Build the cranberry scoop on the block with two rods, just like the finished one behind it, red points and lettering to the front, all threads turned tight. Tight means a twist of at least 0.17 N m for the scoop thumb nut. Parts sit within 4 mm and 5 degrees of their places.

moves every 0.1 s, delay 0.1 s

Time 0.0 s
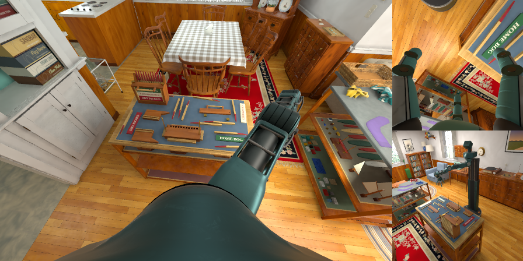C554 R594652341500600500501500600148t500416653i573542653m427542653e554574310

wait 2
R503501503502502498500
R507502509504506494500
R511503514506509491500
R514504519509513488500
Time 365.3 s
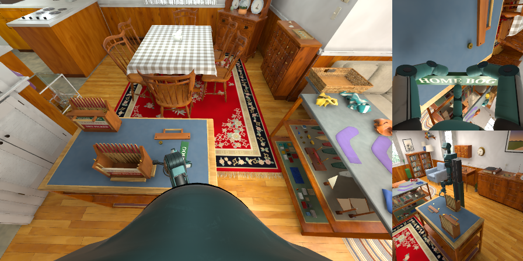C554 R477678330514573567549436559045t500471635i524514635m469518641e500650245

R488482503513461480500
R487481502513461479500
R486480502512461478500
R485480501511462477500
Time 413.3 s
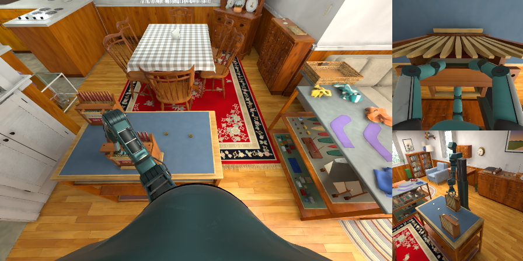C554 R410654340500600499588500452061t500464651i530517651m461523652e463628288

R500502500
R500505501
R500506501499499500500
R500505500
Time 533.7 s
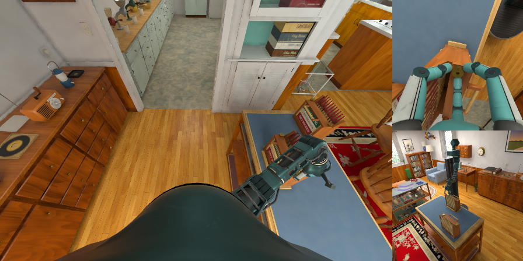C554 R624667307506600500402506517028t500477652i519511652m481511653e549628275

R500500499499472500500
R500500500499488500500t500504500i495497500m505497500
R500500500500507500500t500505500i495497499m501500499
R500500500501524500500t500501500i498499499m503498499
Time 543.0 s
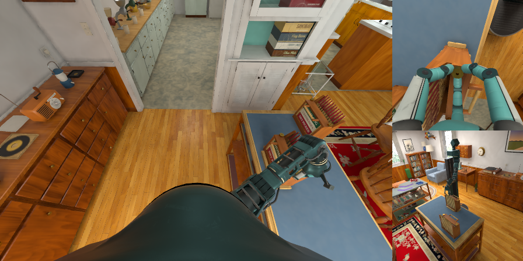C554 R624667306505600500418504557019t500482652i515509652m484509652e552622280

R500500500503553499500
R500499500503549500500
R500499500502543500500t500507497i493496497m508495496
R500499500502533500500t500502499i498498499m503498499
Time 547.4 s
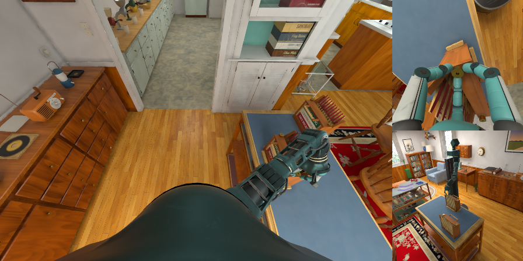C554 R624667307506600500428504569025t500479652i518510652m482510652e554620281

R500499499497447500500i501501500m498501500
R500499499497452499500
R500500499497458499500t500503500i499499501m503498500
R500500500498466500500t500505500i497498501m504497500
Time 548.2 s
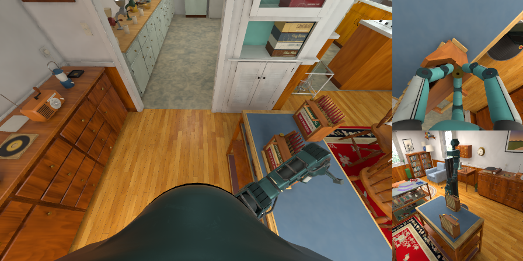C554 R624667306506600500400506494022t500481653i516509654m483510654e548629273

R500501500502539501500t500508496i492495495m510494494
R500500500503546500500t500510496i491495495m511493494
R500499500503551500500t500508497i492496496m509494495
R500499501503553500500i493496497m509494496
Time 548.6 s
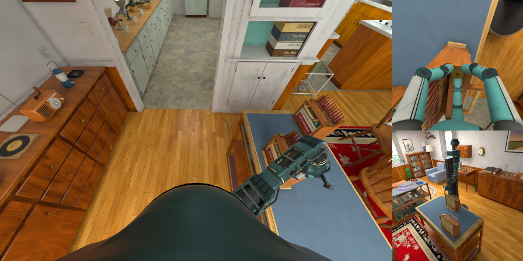C554 R624667306505600501418504557019t500482652i515509652m484509653e552623280

R500499501503552500500t500508497i492495496m510494495
R500499500502548500500t500509496i491494495m511493494
R501499500502543500500t500507497i493496496m509494495
R501499500502534500500t500502499i498499499m503498499
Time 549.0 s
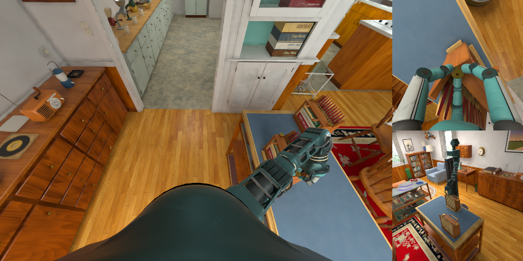C554 R624667306506600500476501597019t500482652i515509652m484509653e562607286

R500499500501523500500t500499500i501500500m499500500
R500499500500504500500t500498500m499501500
R500500500500486500500t500498500i501501500m498501500
R500501501499472500500t500497500i501501500m498501500
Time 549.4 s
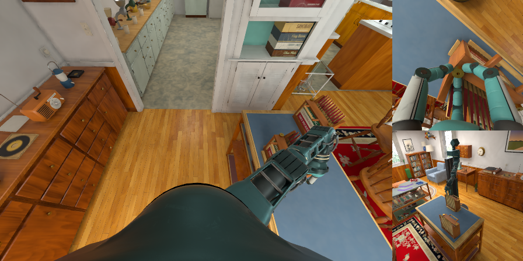C554 R624667306506600500485501599024t500480652i518510653m483510653e563603287

R499500500498462500500t500497500i502501500m497502500
R499500500497454500500t500498500
R499501499497449500500
R500500499497447499500
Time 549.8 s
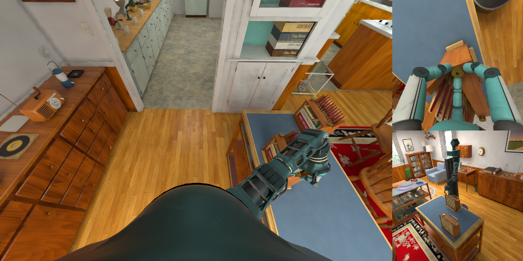C554 R624667307505600500428504569029t500477652i519511653m480511653e554619282

R500500499497447499500
R500500499497452500500
R500500500497458500500t500503500i497498500m503498500
R500500500498466500500t500505500i495497500m505497500
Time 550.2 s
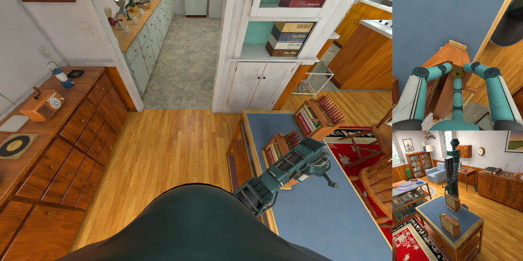C554 R624667307506600500400506504028t500478652i519511653m480511653e549628274

R500500499499477500500t500505500
R500500499500496500500t500505500i499499499m505497499
R500500500501514500500t500502499i497498498m503498498
R499501500502529500500t500504498i493496497m508496496
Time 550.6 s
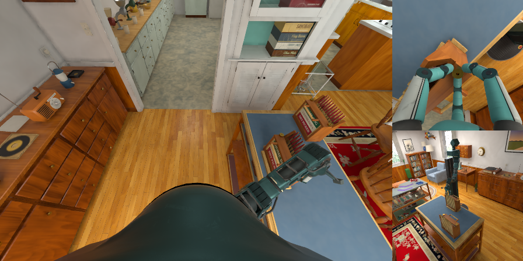C554 R624667306506600500400506494021t500482653i517510653m484509653e549629273

R499500500502538500500t500506497i490494496m509495495
R499500500502546500500i491495496
R500500501503551500500m509495496
R500500501503553500500t500507497i491495496m511494495
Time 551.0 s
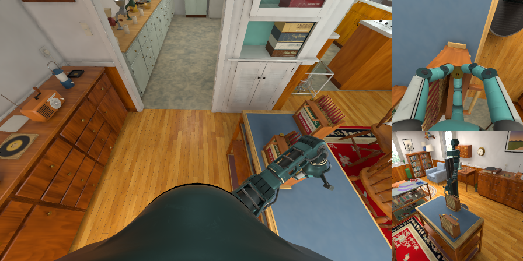C554 R624667306506600500418505557020t500482652i515509652m484509653e552623280

R500499501503553500500t500508496i490494495m512493494
R501499501503549500500i489494495
R501499501502543500500
R501499500502533500500
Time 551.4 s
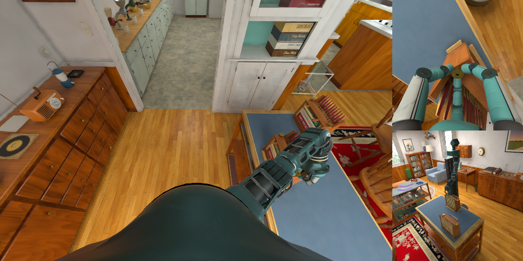C554 R624667306506600500476502597019t500482652i515509652m484509653e562607287

R501499500502524500500
R501499500501513500500
hold
hold
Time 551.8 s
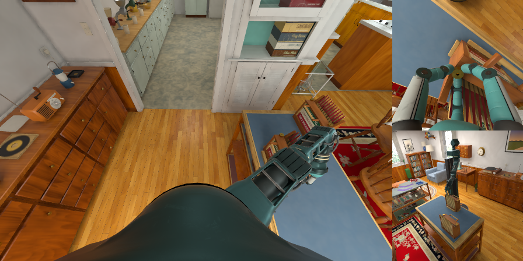C554 R624667306506600499498501600019t500483652i515509652m484509653e566597288

hold
hold
R501499501500492500500t500504498i494497497m506496497
R501500501499481500500t500501500i499500500m500500501
R500500501498470499500t500499500i501500500m499501500
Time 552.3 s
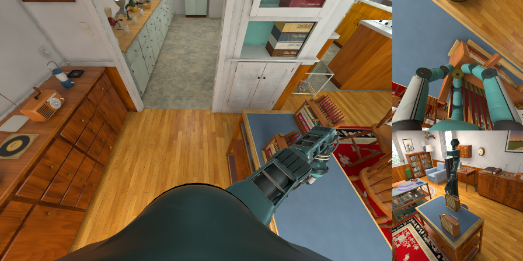C554 R624667306505600500490501599020t500482652i515509653m484509653e564603287

R500500501498462499500t500499500i501501500m498501500
R500501500498454500500t500498499i501501499m498501499
R499501500497449500500t500498499i502501499m497501499
R499500499496447500500t500497500i502501500m498501500
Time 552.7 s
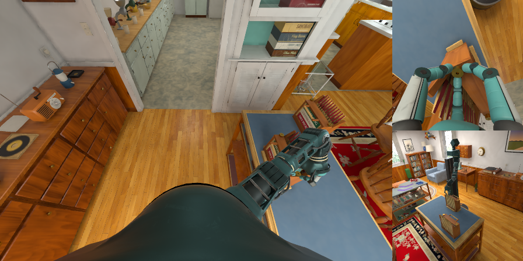C554 R624667307506600501435503576025t500480652i518510653m482510653e554620281

R500500499496447500500t500499500i502501500m498501500
R500500499497451499500
R500500499498457499500t500501501i498499500m503498500
R500500499498467500500t500503501i496497500m504497500
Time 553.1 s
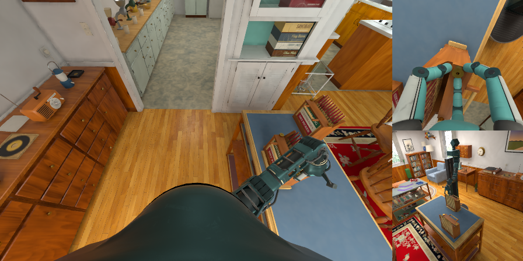C554 R624667307506600500401506511029t500478652i519511652m480511653e549629274

R500500499499478500500t500504501
R500501500500496500500t500505500i495497500m505497500
R500500500501514500500i500500499m501500500
R499500500502528501500t500503498i495497497m505497497
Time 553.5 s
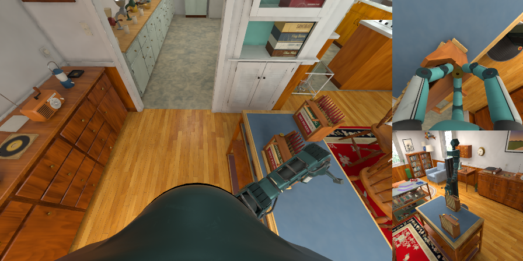C554 R624667307506600500401506490021t500481653i516509653m484509653e548629273

R499501500502538500500t500506496i491495495m509495494
R500501501502546500500t500508496i490494495m511494494
R500500501503551500500
R500499501503553500500t500508497i489494495m511494495
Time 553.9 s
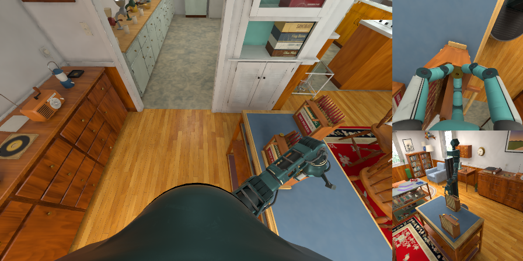C554 R624667306506600500412505548019t500482652i515509652m484509652e552623280

R500499501503553500500
R501499501503549500500
R501499500502543500500t500506498i492496497m509495496
R501499500502534500500t500502499i497498499m503498499
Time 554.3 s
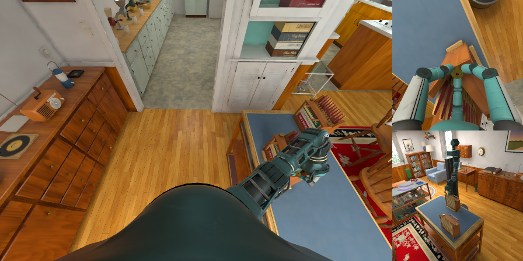C554 R624667306506600500468502595019t500482652i515509652m484509652e562607287

R501499500502523500500t500499500i500500499m499500500
R501499500501504500500t500498500i501500500m499501500
R500500500499486500500t500498500i501501500m498501500
R499501500498472500500t500498500i501501500m498501500
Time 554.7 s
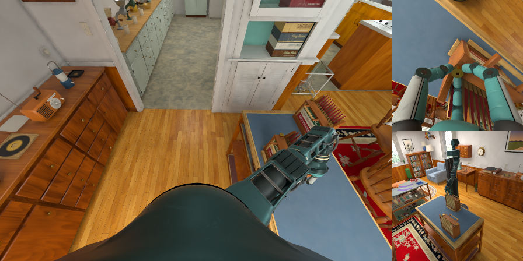C554 R624667306506600500489501599023t500480652i518510652m483510653e563604287

R499501500498462500500t500498499i501501499m498501499
R500500500498454500500t500498500
R500500500497449500500i501501500m499501500
R499500499496447500500
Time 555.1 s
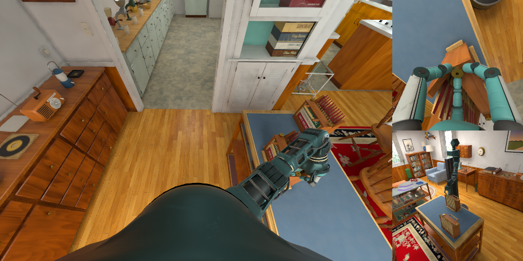C554 R624667307506600500435503576027t500478652i518511652m481511652e554620281

R499500499497448500500i501501501
R500500499497452500500
R500500499497457499500t500503500i498499500m502499500
R500500500498466499500t500505500i496498500m504498500
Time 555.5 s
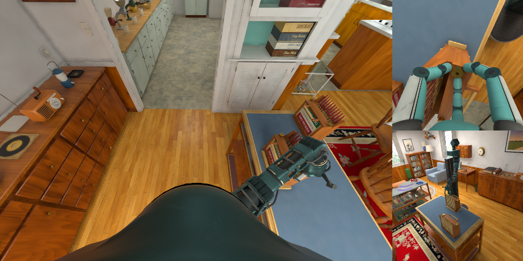C554 R624667307506600500401506511029t500477652i519511652m481511652e549629274

R500500500499477500500t500505500i496497500m504498500
R500500500500496500500t500505500i496498500m504497500
R500500500501514500500t500500499i501500500m502499500
R499501500502529501500t500503498i495497497m505497497
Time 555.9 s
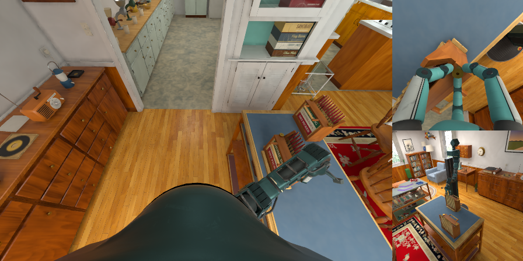C554 R624667307506600500401506490021t500482653i517510653m484510653e548629273

R499501500502539501500t500507496i491495495m509495495
R500500500502546500500t500509497i489494495m510494495
R501499500503551500500t500508497i492495496m508495496
R501499500503553500500t500508497i491495496m509495495
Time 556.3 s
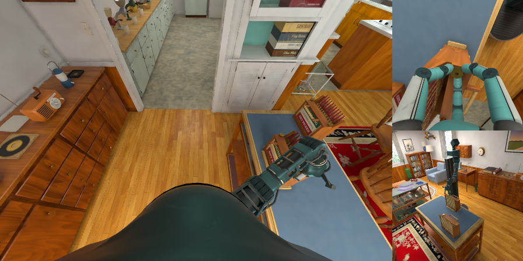C554 R624667306505600500413505548019t500482652i515509652m485509652e552622280

R500500500503552499500t500509496i490494495m510494494
R500499500502548499500
R501499500502543500500
R501499500502534500500t500508497i492495497m509494496
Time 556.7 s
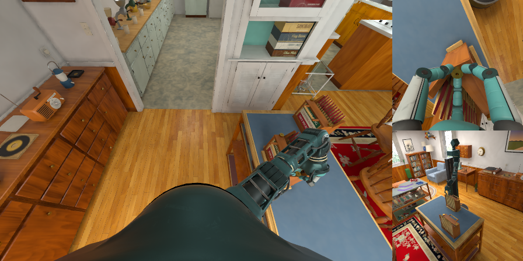C554 R624667306506600500468502595019t500482652i515509652m485509652e562607286

R500499499502524500500t500506497i493496497m507495496
R500499499502513500500t500508497i492495496m509494496
R500500499501505500500t500506498i493496497m507495497
Rt500507497i492495496m508494495
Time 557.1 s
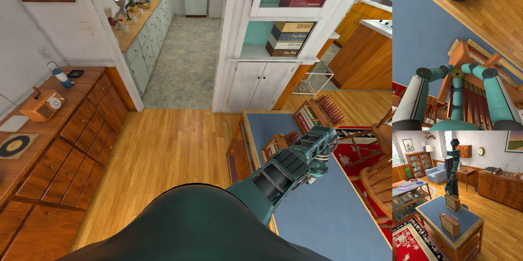C554 R624667306506600500498500600019t500482652i516509652m484509652e566598288

Rt500508497i491495496m510494495
Rt500507497i492495496m509494495
R500500500500498500500t500504498i495497498m506496497
R500500500499491500500t500501499i498499499m502499499
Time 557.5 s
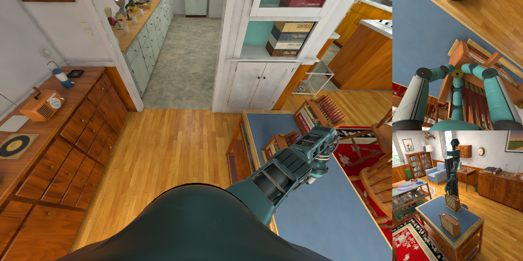C554 R624667306506600500498500600020t500482652i516509652m484509652e566598288

R500500500499482500500t500499500i501500500m499500500
R501500500498471500500t500499500i501501500m499501500
R501500500498462500500t500499500i502501500m498501500
R500500500498454500500t500498500i502501500m498501500
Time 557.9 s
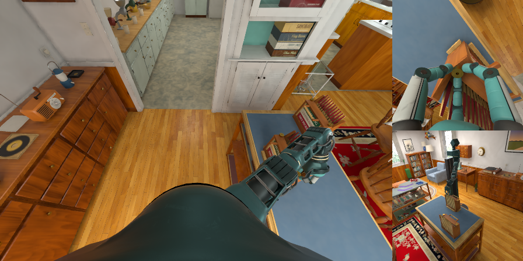C554 R624667307505600500458502591024t500480653i518510653m483510653e559611285

R499500500497449500500t500497500i502501500m497502500
R499500499496447499500t500498500
R500500499497448499500
R500500499497452500500
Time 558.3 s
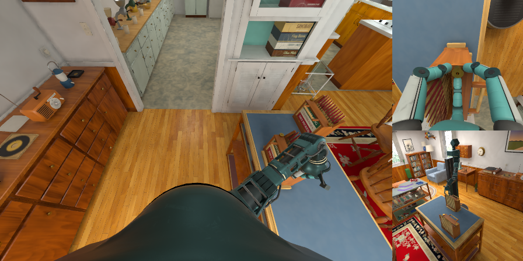C554 R624667307506600500407505536028t500477653i519511652m480511653e551625278

R500500499497457500500t500503500i498499500m503498500
R500500499498466500500t500505500i496498500m504497500
R500500500499477500500t500505500i496497500m505497500
R500500500500496500500t500505500i495497500m505497500
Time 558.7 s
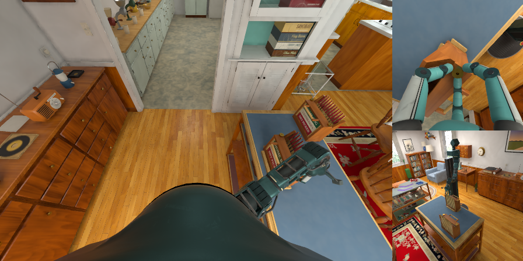C554 R624667306506600499401506485022t500481653i517510653m483510653e548629273

R500500500501514500500t500502499i497499499m503499499
R500501500502529500500t500505497i493496496m507496496
R500501500502539500500t500506497i492495495m509495495
R500500501503546500500t500506497
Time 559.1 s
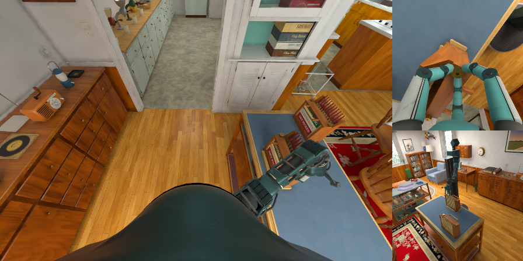C554 R624667306506600500403505522020t500482652i516509652m484509653e550627276

R500500500503551500500t500506497
R500500500503553500500t500507497i491495496m509495495
R501500501503552500500t500508496i491494495m510494494
R501499501502548500500i490494495m511494494
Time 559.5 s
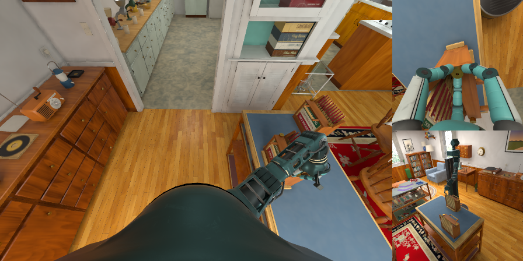C554 R624667306506600500446503584019t500482652i516509652m484509652e557615284

R501499500502543500500t500506497i493496496m508495496
R501499500502534500500t500502499i497499499m503498499
R501499500502523499500t500499500i501500500m499500500
R500499500501504499500t500499500m499501500
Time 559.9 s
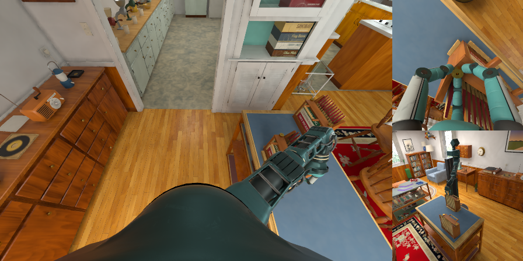C554 R624667306506600500494501600021t500481652i517510652m484509653e565600288

R500500500499486500500t500498500i501501500m498501500
R500501500498472501500t500498500i501501500m498501500
R500500500498462500500t500497500i502501500m498501500
R499500500497454500500i501501499m498501500
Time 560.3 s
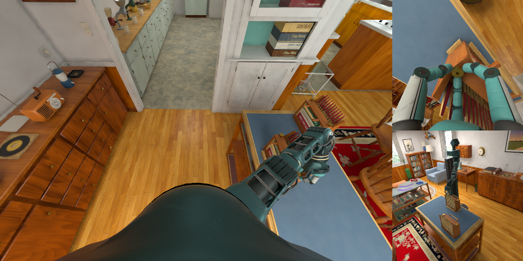C554 R624667307506600500458502591026t500479652i519511652m482510653e559611285

R499500499497449500500t500499500
R499500499497447500500i501500500
R499501499497447500500
R500500499497451499500t500499500
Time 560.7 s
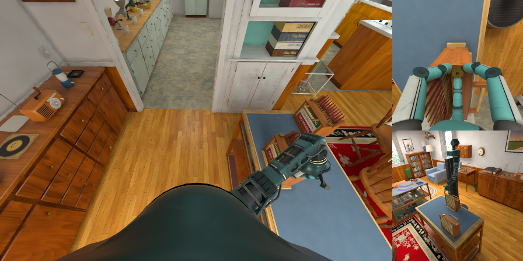C554 R624667307505600500407505536029t500478652i520511652m481511653e551625278

R500500499498458499500t500502501i499499501m503498500
R500500500498467500500t500504500i496498500m505497500
R500500500498477500500t500505500
R500500500500496500500t500505500i495497500m505497500
